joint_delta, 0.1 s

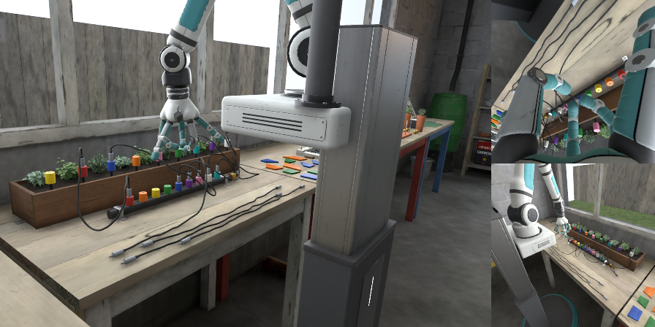R joints -26 19 136 -12 29 45, 379 130 219, 0 -12 -99, 99 -13 1, 22, tips 0 -19 133, 113 -37 129, 11 15 133, -11 15 133, -113 -37 129. Torso joints 872. Base. Camera -383 826 455, 59 -77 -25, -78 -62 5

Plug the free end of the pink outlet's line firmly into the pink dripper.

R443540484569457512500t500500500i500500500m500500500r500501500l500500500 B500500500
